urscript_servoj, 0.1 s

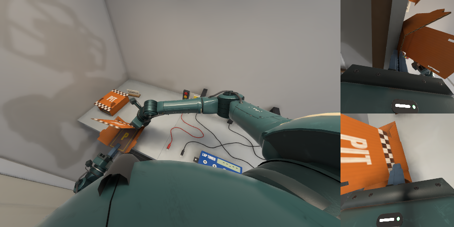R joints 61 22 -87 89 -132 49 30, 514 34 77, 38 44 -81, 71 -70 -5, 0. L joints -7 9 1 75 -63 52 -28, 454 151 3, 71 -70 -1, 0 -1 100, 1. Torso joints 464. Base. Camera 103 -26 589, 62 -22 -75, -33 -94 0
servoj([1.0627, 0.3831, -1.5141, 1.5548, -2.3014, 0.8481, 0.5317]) # right
rq_move(255) # right
servoj([-0.1142, 0.1577, 0.0152, 1.3028, -1.0911, 0.8995, -0.4912]) # left
rq_move(252) # left
set_torso([0.464])
set_base([0.000, 0.000, 0.0000])

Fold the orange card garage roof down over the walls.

servoj([1.0609, 0.3824, -1.5158, 1.5521, -2.3026, 0.8469, 0.5313]) # right
rq_move(254) # right
servoj([-0.1133, 0.1561, 0.0162, 1.2999, -1.0894, 0.9012, -0.4944]) # left
rq_move(254) # left
